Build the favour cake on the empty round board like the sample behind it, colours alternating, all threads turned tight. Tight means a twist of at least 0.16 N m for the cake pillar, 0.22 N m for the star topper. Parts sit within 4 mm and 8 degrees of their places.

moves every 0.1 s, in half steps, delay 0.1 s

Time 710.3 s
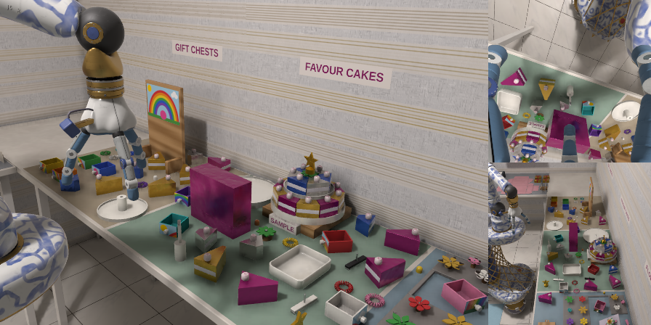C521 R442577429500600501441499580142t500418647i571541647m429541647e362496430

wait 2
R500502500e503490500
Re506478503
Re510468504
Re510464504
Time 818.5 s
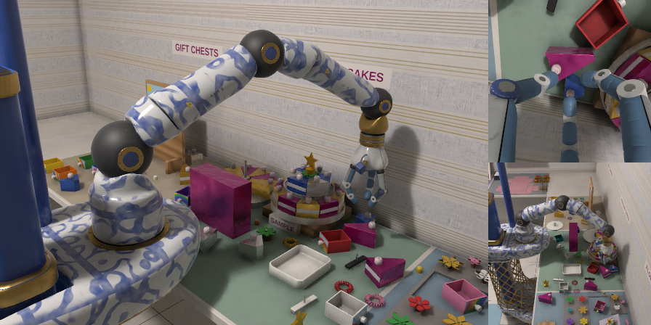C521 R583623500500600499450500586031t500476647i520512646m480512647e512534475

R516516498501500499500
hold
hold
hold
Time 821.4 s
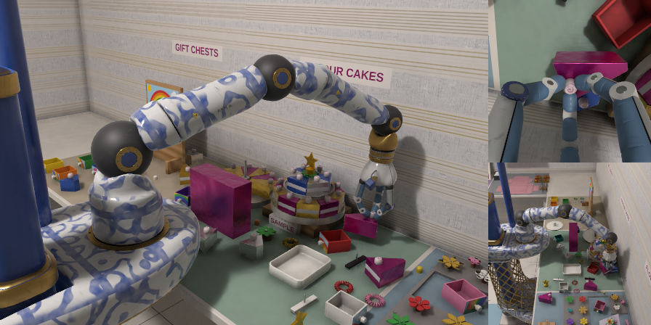C521 R586629500500600500450500586012t500486646i513507645m489507645e514538474

R437396514e439410506
R420406520
R409418523
R402424525499510501500
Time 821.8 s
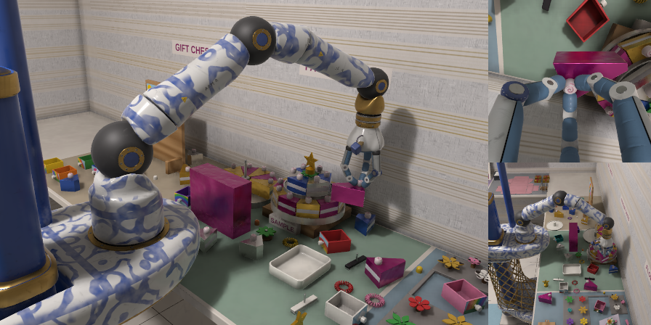C521 R574607503501600500450500586012t500486646i513507645m489507645e502519475

R397434526499522501500
R389454529500534503500
R386478532500544503500
R394492550500548503500
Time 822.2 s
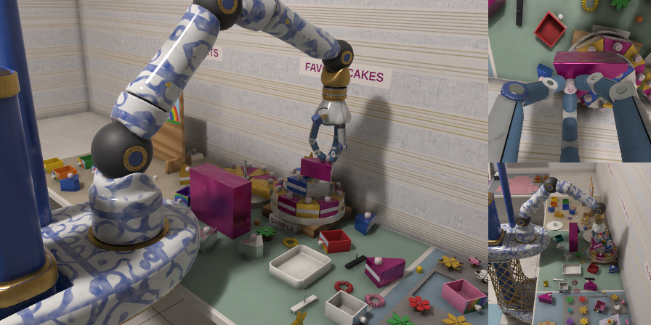C521 R553594509501600500462500593012t500486646i513507645m489507645e484503473

R405498573499550501500
R418502591499550501500
R426504601501548501500
R434516598501546501500e471518553
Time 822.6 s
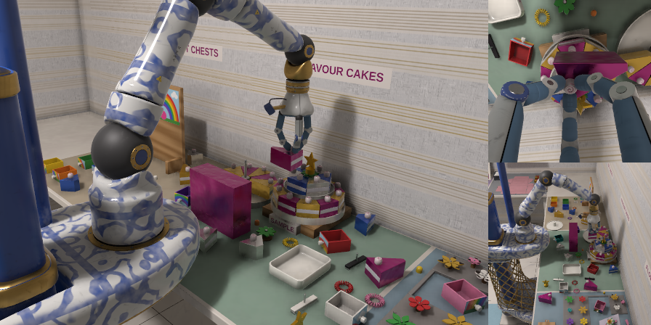C521 R533593523501600500497500600012t500486646i513507645m489507645e472499477

R438536590501542501500
R446566579501536501500
R455588567501530501500
R463594556500522500500
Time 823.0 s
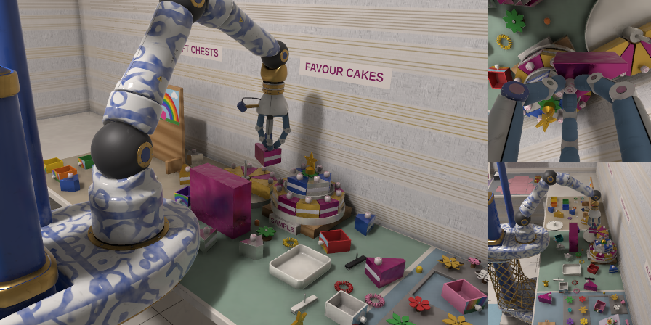C521 R519603543500600500530500595012t500486646i513507645m489507645e467506492

R467588549501512499500
R478568532503506500500
R489548517
R497524506
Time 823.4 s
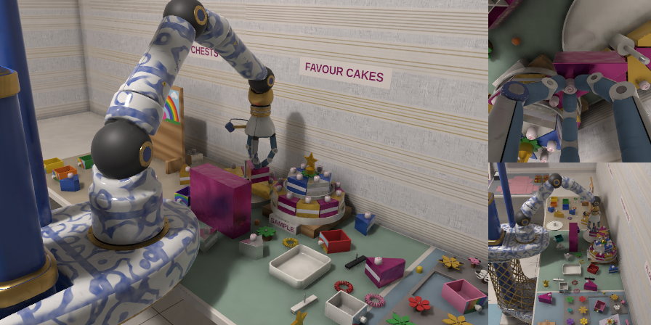C521 R513618552500600499538500593012t500486646i513507645m489507645e467513499

hold
hold
hold
R503508500501498501500
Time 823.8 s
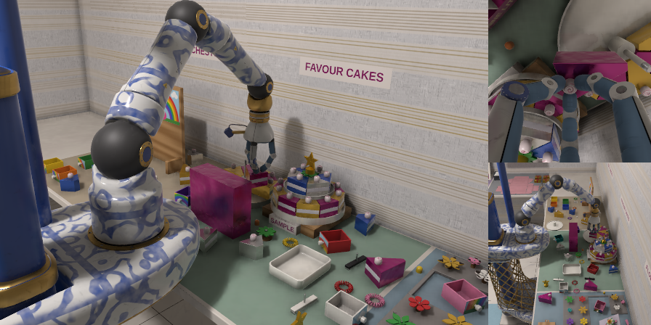C521 R512621552500600500538500592012t500486646i513507645m489507645e468514500

R506518500i489495494m509494495
R506532500500498503500
R503540500
R501540499
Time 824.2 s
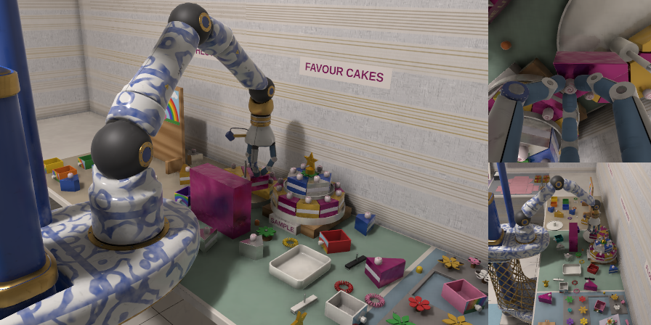C521 R513625553499600501537500593012t500486646i512508645m488507645e470517501

R500534500
R499522501
R500512506
R500506503
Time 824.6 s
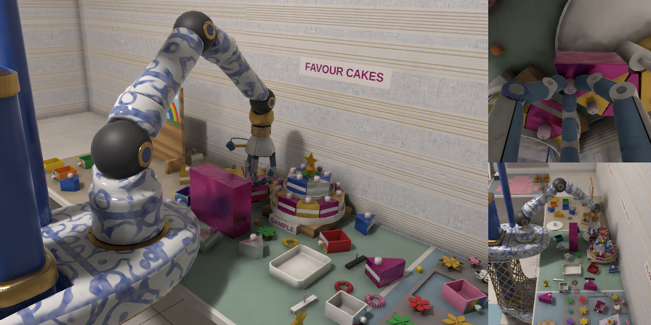C521 R513632553499600500537500593012t500486646i512508645m488507645e472520503

R501506501
R501508499
R501508499t500505498i492496496m507496497
R501506499t500502499i497499499m503499499
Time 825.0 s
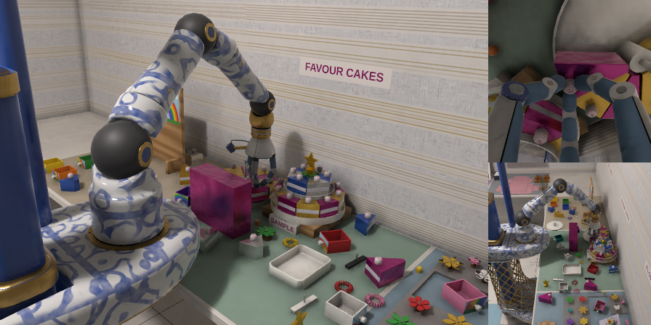C521 R513634553499600501537500593012t500486646i512508645m488507645e472521504

R501504499t500499500i501500500m499500500
Rt500499500i501501500m499501500
R501500499t500498500i501501500m498501500
Rt500498500i502501500m498501500
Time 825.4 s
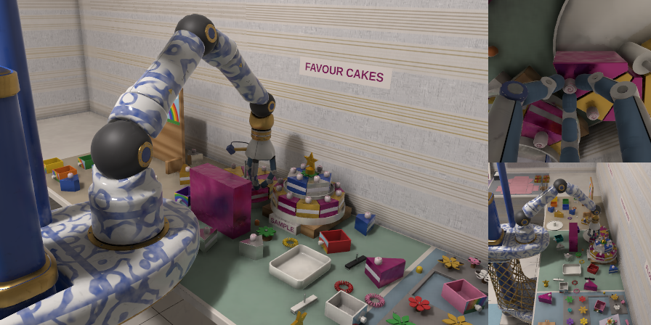C521 R514635553499600501537500593015t500484646i514508646m487507646e472522504

R500498500t500497500i502502500m497501500
Rt500497500i502501500m497502500
Rt500497500m497502500
R500496500i502501501
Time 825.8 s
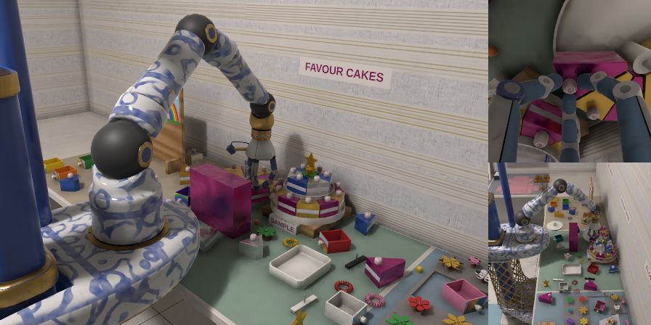C521 R514635553499600501537500593022t500481646i516510646m484509646e472522504

R497476503m498501501
R490454507500498500500t500497501i504502501m496502501
R468438522500494500500
R444430538500490500500t500497500
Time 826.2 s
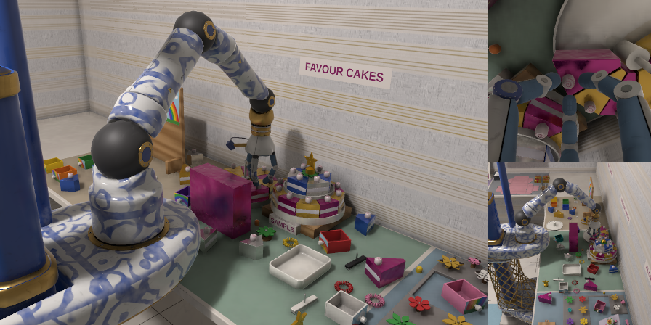C521 R513630554499600501536500593026t500479646i518511646m482510646e471519503

R426430551500488500500
R418438557499488499500t500499500e445486505
R411466564499486499500
R402494570500484500500
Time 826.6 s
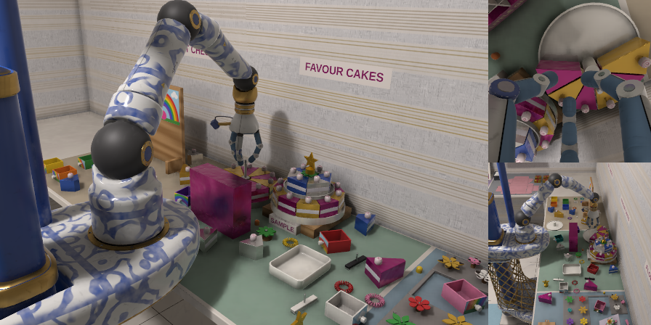C521 R497615565500600500528500596032t500476646i520512647m479512647e459515503

R404516569500484500500
R402524567500484500500
R401528569500484500500
R404528569501484499500
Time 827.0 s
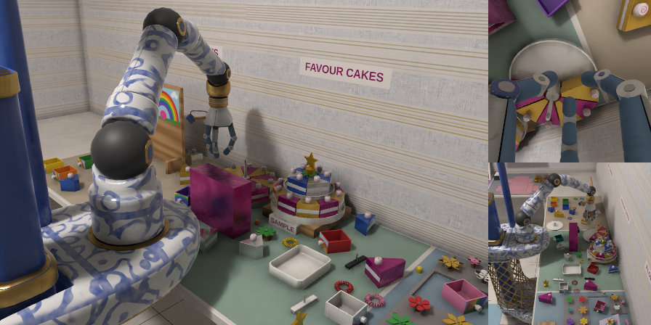C521 R476618579500600499516501599032t500476647i520512647m479512647e451523511

R412528563501486499500
R423528554501490501500
R440524542501494501500
R460516528
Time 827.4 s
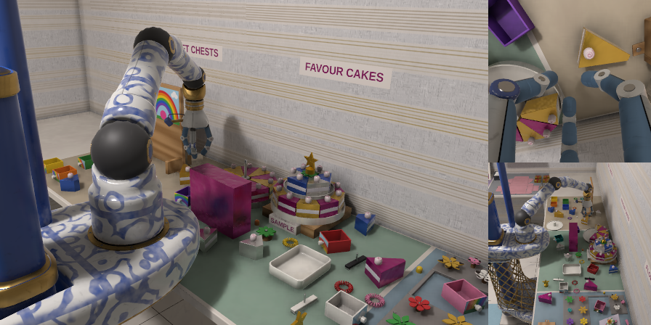C521 R458624592500600499507501600032t500476647i520512647m479512647e445534517

R481508515
hold
hold
hold
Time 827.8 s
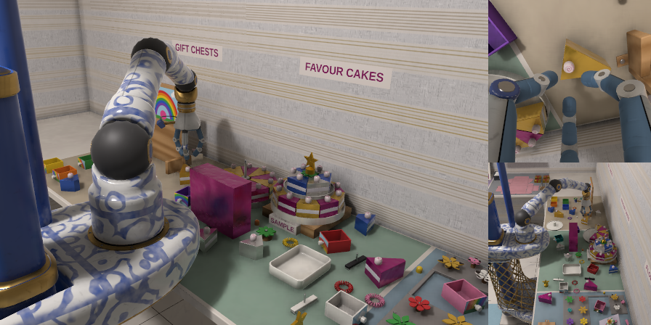C521 R454626594500600500507500600032t500476647i520512647m479512647e444536518

R500514497
R498530496t500502500i499499500m502499500
R497540494t500504499i495497498m505497498
R498542496t500502500i499499500m502499500
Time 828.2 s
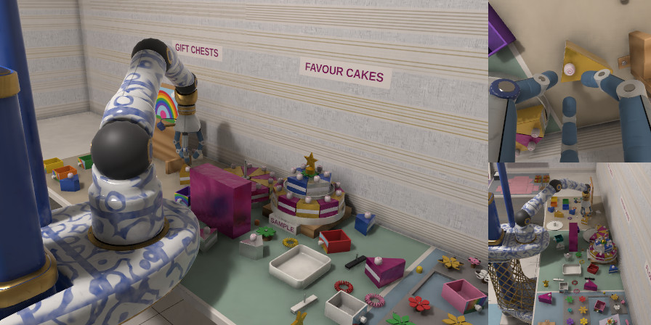C521 R454630594500600500507500600030t500477647i520512647m480511647e444538519

R500536497
R500528500t500502501i499499501m501500501
R500518500t500505500i496498500m504498500
R500512500t500505500m505497500
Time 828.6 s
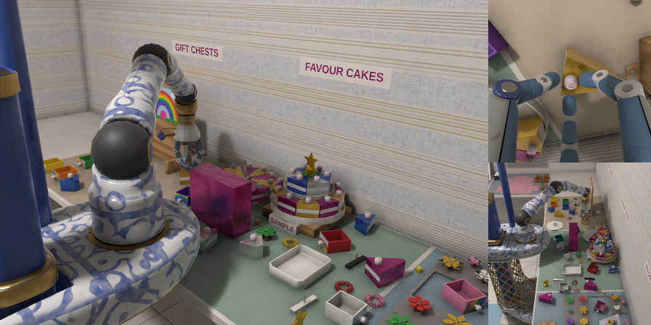C521 R454637594500600500507500600026t500480647i518510647m482510647e444541520

Rt500502499i498499499m502499499
Rt500505498i494497497m506497497
Rt500502500i499499500m502499500
Rt500503501i498499501m503498501
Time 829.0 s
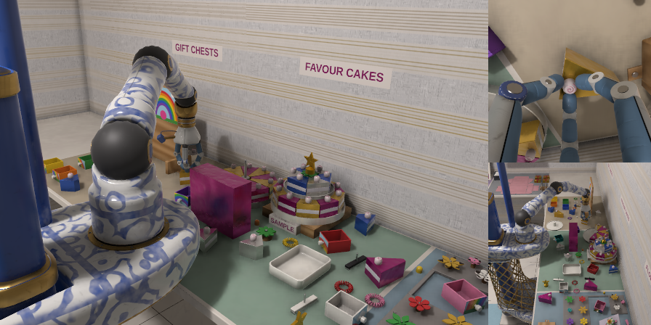C521 R454638594500600500507500600015t500485646i514508645m487508646e444541520

Rt500501499i498499499m502499499
Rt500505497i493496496m507496496
Rt500508495i489494493m511494493
Rm510494494
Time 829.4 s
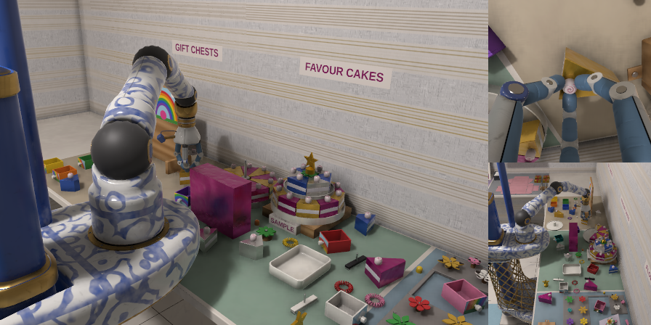C521 R454638594500600500507500600013t500486646i513507645m488507646e444541520

Rt500507497i491495495
hold
hold
R500474500
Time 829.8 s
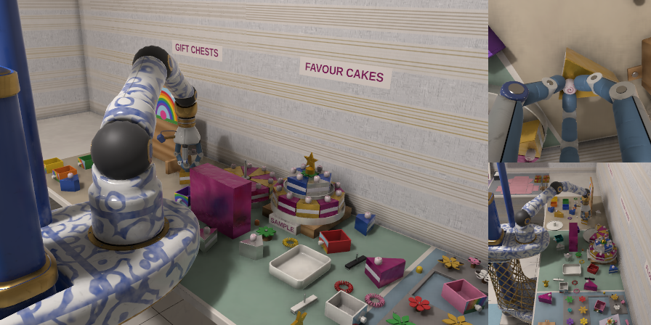C521 R454638594500600500507500600012t500486645i512507645m488507645e444541520

R504448496500502500500
R521430478500508500500e498444476
R543430458500514500500
R565448435500520500500
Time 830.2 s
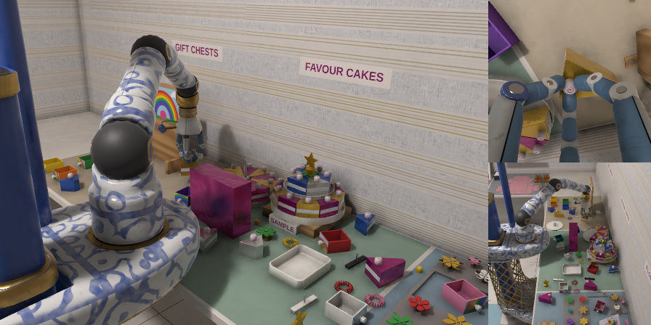C521 R457627591500600500511500599012t500486645i512507645m488507645e444535518

R583472419500526500500
R591484410500530500500
R593486409500530500500
R591486410499528499500
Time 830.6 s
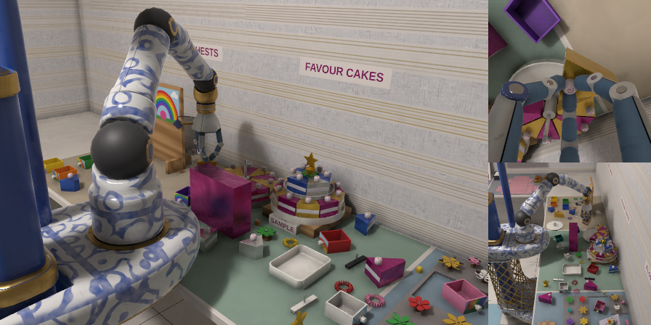C521 R477621572500600502532498595012t500486645i512507645m488507645e451516506

R590486412499528499500
R586490416499524499500e526470467
R578496425500520500500e525478474
R557508446
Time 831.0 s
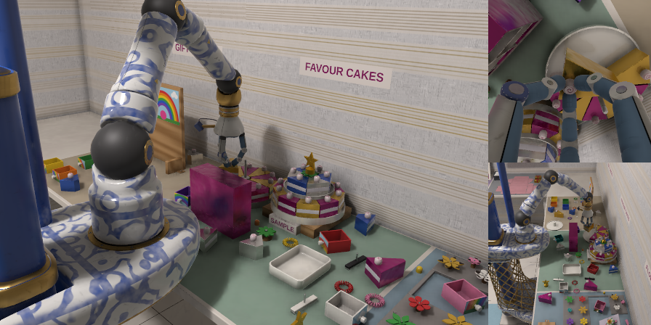C521 R494619555501600502548498588012t500486645i512507645m488507645e457509499

R532518470
R512516487
R504506496499500499500
hold
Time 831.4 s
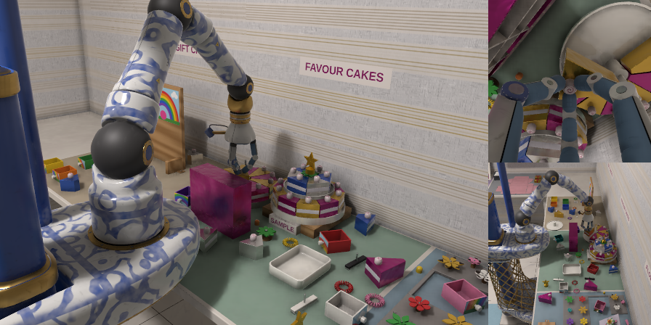C521 R499622551501600502549498587012t500486645i512507645m488507645e459509498

hold
R501506501499500499500
R501516501
R501530501
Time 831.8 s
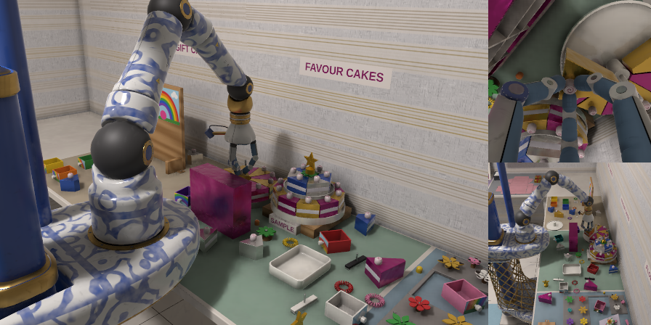C521 R499623551502600501549499587012t500486645i512507645m488507645e459510499

R501540501
R500540500m510496495
R499534501
R501522501500500500500
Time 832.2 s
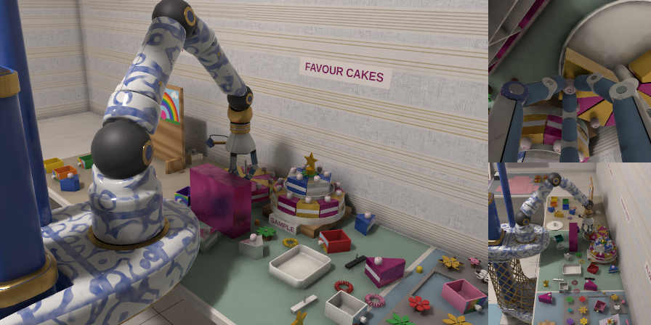C521 R499631551502600500549499587012t500486645i513507645m488507645e461514502

R503512503
R503508503
R501506501
R501506499
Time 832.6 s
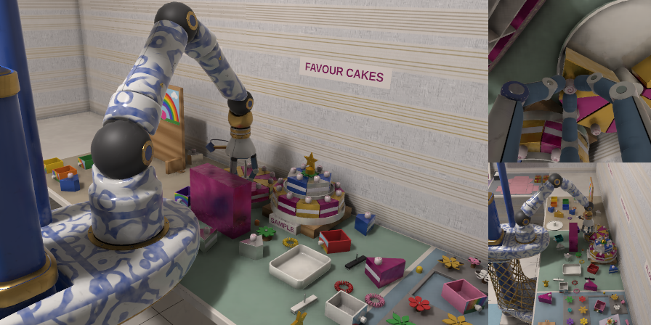C521 R500634551502600500549499587012t500486645i513507645m488507645e462516504

R503508497t500505498i494496497m508496496
R501508499t500502499i498499499m503499499
Rt500499500i500501500m499500500
Rt500499500i501501500m499501500
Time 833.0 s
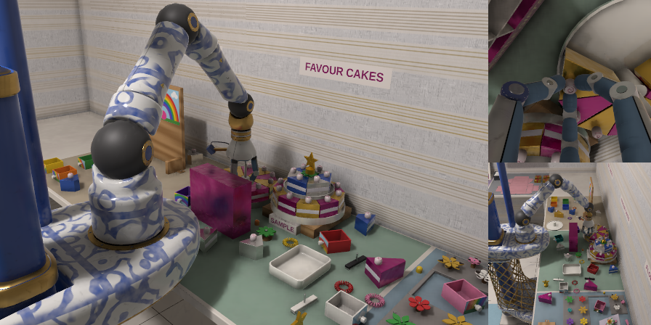C521 R500635551502600500549499587014t500486646i513508645m488508646e462516504

Rt500498500i501501500m498501500
R500498500t500497500i502501500
Ri502501500m498501500
Rt500498500
Rt500498500i502501500m497501500
R501496499t500497501i502501501
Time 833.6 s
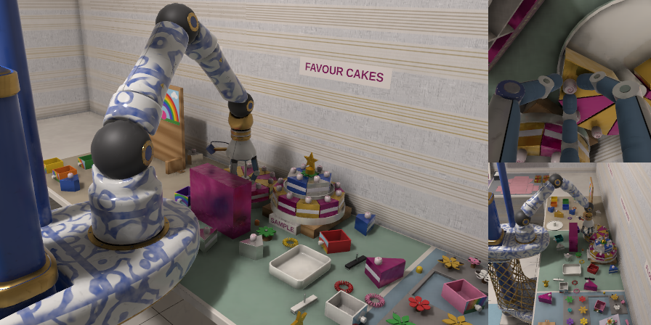C521 R500635551502600500549499587020t500482646i516509645m485509646e462516504

R501476496i502501501m498501501
R505454491t500496501i504502501m496502501
R521432476500502500500
R537420455m497502500
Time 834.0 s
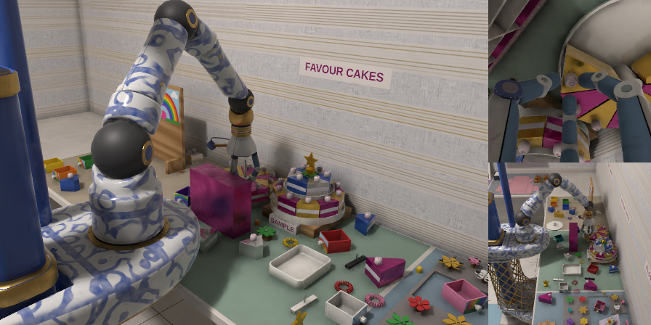C521 R500630550502600501549499587026t500479647i518511646m482510647e461513502

R554422435499502501500
R563432425499502501500
R570444418499504501500
R573456412499504501500
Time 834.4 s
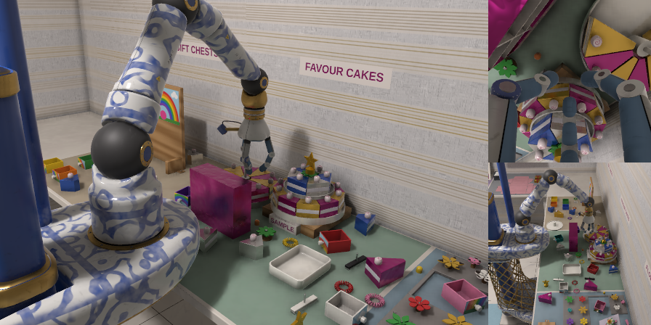C521 R512613536501600501551499586032t500476647i520512647m479512647e465502488

R576474409499504501500e523486464
R577494408499504499500
R576510409499504499500
R577520408499504501500
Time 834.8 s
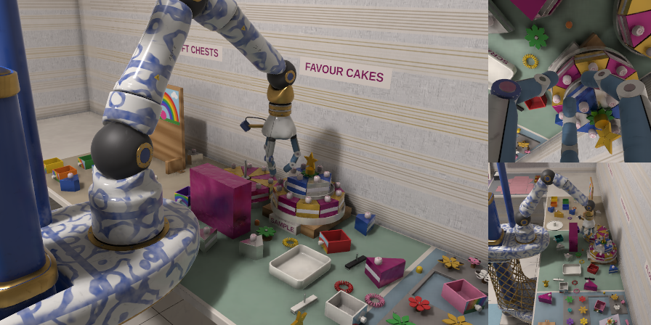C521 R526608519501600501553499585032t500476647i520512647m479512647e469500482

R577524408499504501500
R577524408500504500500
R576524409499504499500
R577526408499504499500
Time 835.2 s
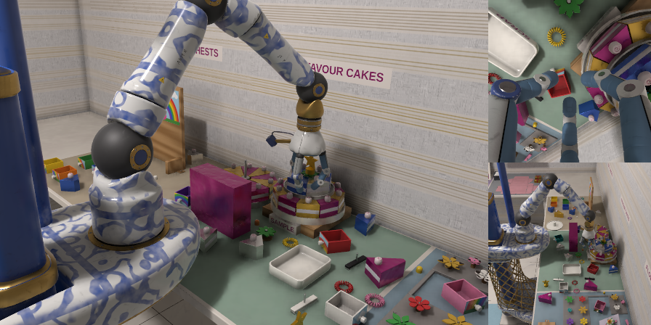C521 R545614498500600500556500583032t500476647i520512647m479512647e483504476

R577526408500504500500
R577524405500504500500
R577524408499504499500
R576526409499504499500e559540473
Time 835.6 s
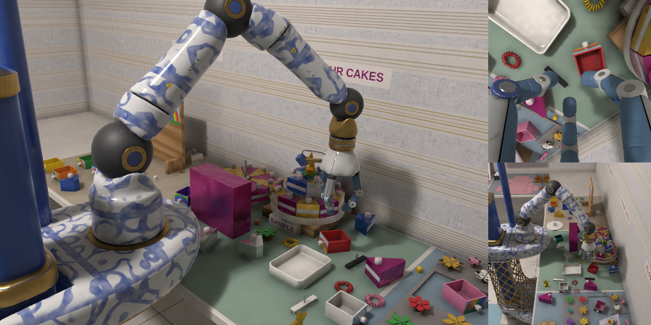C521 R561619478499600500558500581032t500476647i520512647m479512647e496510470

R572526416e557542472
R563526425e552542469
R548520441e538534472
R532514461e524522481
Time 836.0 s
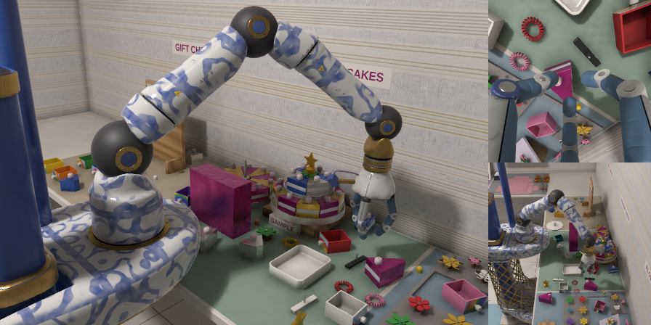C521 R574624463499600500559501581032t500476647i520512647m479512647e505517465

R515506481e511510491
hold
hold
hold
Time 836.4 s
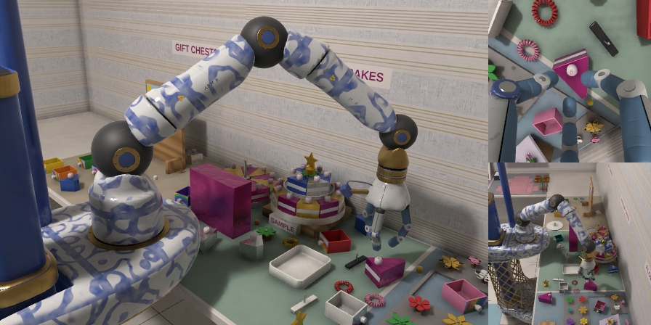C521 R578626458500600500559500581032t500476647i520512647m479512647e509521463

R503514503
R504530504t500502500i499499500m502499500
R504542504t500504498i496497498m504497498
R501542501501502499500t500501500i499499500m502499500
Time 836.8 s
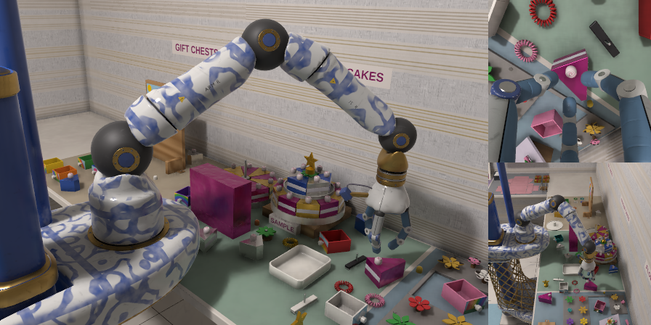C521 R579630458500600500559500581030t500477647i520511647m480512647e511524463

R500536500
R500528500t500501501i499500501m501500501
R500518500t500505500i496498500m504498500
R500510500t500506500i496498500
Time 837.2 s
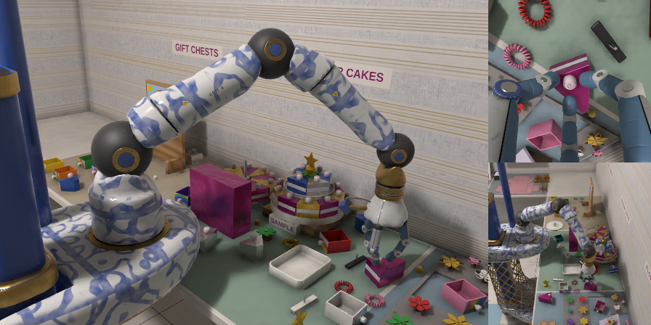C521 R579637458500600500560500580027t500478647i519511647m481511647e513526463

R500504500t500505500i496498500m504497500
R500502500t500503499i497498499m503498499
Rt500506498i493496497m507496497
Rt500503500i496498500m503498500
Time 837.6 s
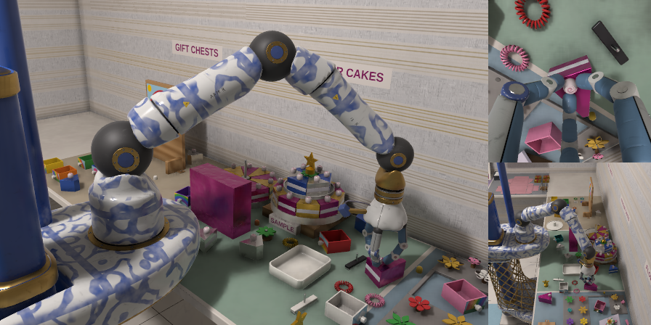C521 R579638458500600500560500580015t500486646i514508646m487508646e513527463

Rt500503499i497498499m503498499
Rt500506497i493496496m507496496
Rt500509495i488493493m512494493
hold
Ri489494494
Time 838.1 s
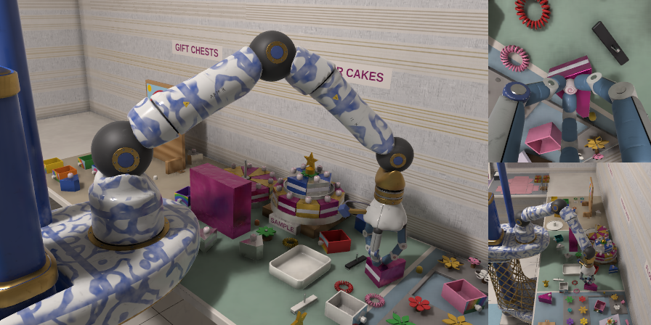C521 R579638458500600500560500580012t500487646i513507646m488507646e513527463

Rm510494494
hold
hold
R500476500
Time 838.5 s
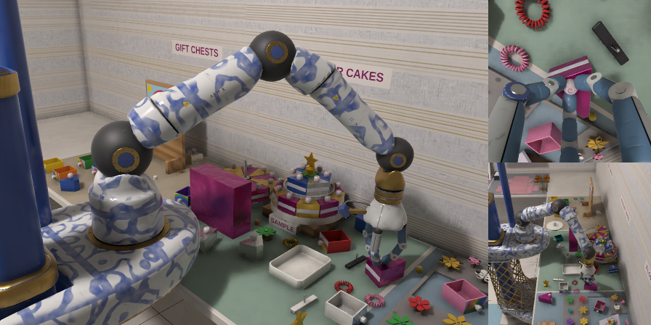C521 R579638458500600500560500580012t500487646i513507646m488507646e513527463

R499450501
R485424516500496500500
R468414533500494500500
R447422555499492501500
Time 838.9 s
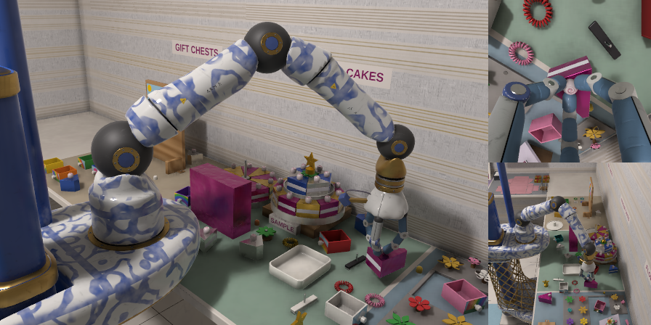C521 R578629459501600500559499581012t500487646i513507646m488507645e509522463

R434436572499488501500
R424444582501486501500e429446531
R423446584501486501500e427450527
R421446585500486503500
